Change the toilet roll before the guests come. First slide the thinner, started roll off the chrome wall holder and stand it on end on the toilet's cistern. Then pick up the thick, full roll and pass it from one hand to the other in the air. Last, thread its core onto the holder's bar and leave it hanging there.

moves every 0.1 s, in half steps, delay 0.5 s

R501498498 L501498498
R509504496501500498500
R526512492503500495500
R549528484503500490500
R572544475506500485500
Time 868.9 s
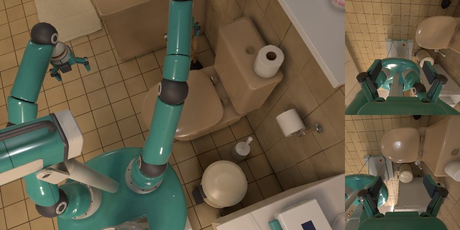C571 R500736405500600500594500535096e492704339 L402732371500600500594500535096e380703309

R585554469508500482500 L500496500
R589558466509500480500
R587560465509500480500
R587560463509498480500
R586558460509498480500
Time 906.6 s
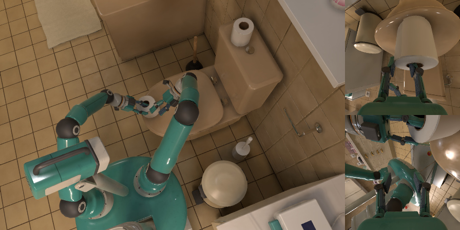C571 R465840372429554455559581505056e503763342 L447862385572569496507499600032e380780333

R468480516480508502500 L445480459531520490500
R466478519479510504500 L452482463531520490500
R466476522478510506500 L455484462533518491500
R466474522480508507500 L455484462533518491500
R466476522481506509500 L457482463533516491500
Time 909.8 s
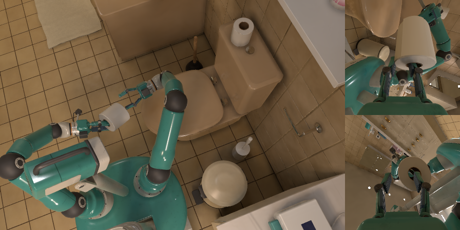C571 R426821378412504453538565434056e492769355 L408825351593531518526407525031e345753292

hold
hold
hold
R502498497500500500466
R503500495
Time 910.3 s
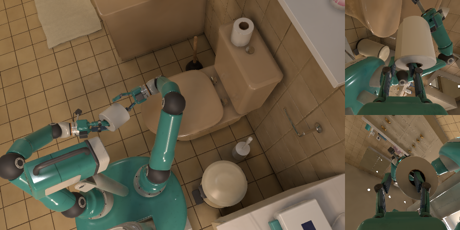C571 R421820373412504453538565434056e490766353 L408825351593531518526407525031e345753292

R503502495
R502502497
hold
hold
hold
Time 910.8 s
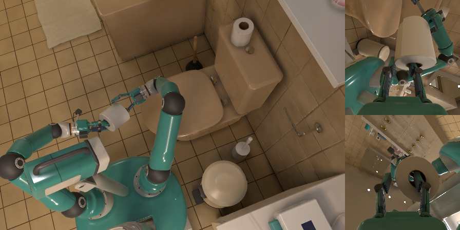C571 R421820373412504453538565434056e490766353 L408825351593531518526407525031e345753292

hold
hold
hold
L501498498502500504525
hold
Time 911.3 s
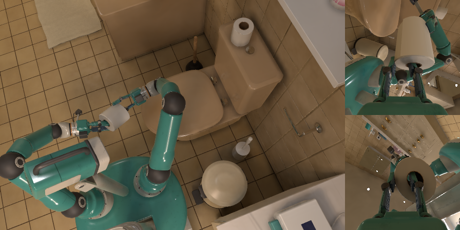C571 R421821372411503454536566435033e490766353 L408824351594530518525407526030e344754293

hold
L502498501
hold
hold
L500496500
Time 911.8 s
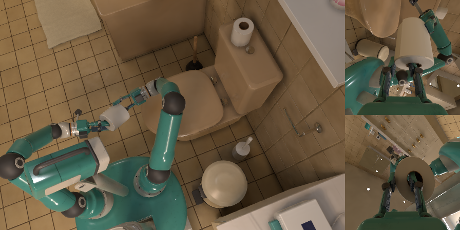C571 R421821372412504453538565434031e490766353 L408825351593531519526406524037e344753292

hold
L497494498
L490492494
L478488490
L466484483
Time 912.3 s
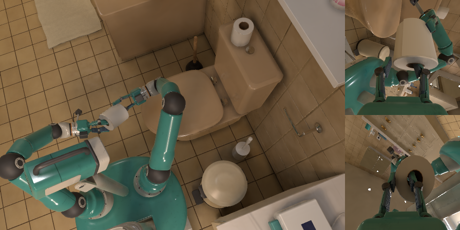C571 R421821372411503454537565434032e490766353 L408825351593531519527407524055e345753292

R510496499503498499500 L460480477
R527494497507496495500 L460480474
R550490497513492489500 L466484478
R576488496521486484500 L477488484
R594486497524484482500 L486492492
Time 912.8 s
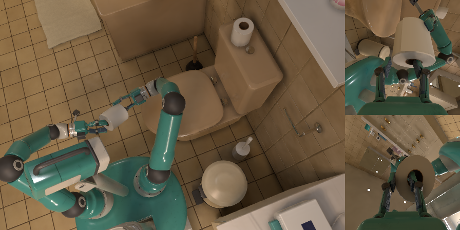C571 R421821372412504453538565434032e490766353 L403822348593531519526407524056e343753288

R603484495527484478500
R603484495527482478500
R603482495527482478500
R603482495528482477500
R605480494528482477500
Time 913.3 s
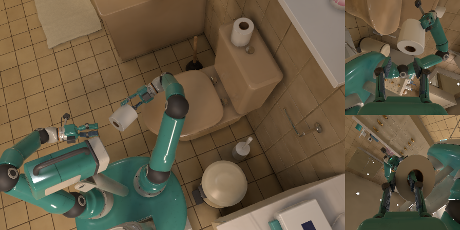C571 R437819372417521448550569448032e495762346 L396820344593531519526407524056e341751281

R604480496528482477500
R606480497526482476500
R606478497526482476500
R607476495526484476500
R607472495526484476500
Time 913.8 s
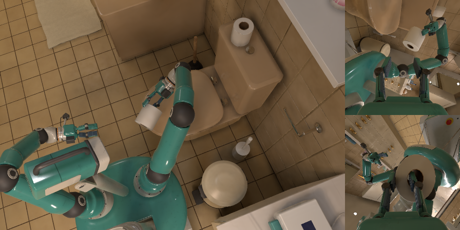C571 R467815370435553446572566478032e499757336 L396820344593531519526407524056e341751281

R609470496524482475500
R610468495522482474500
R610466495522482474500
R611462493522484474500
R609458492521484473500
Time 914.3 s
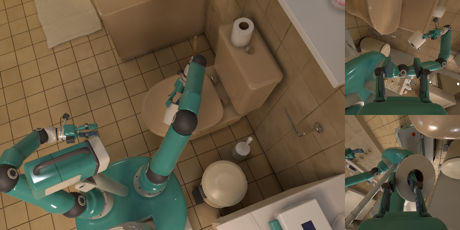C571 R495809370457578454586550504032e501754329 L396820344593531519526407524056e341751281

R607454491518484473500
R606450490517484475500
R604448489514484476500
R604448489513484473500
R605450492512484472500
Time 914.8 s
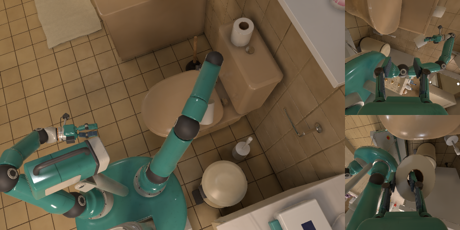C571 R522801368481592465593528523032e502753324 L396820344593531519526407524056e341751281

R607454495512484472500
R611464505512484472500
R612476514513484470500
R611492528513484470500
R609504536513484473500
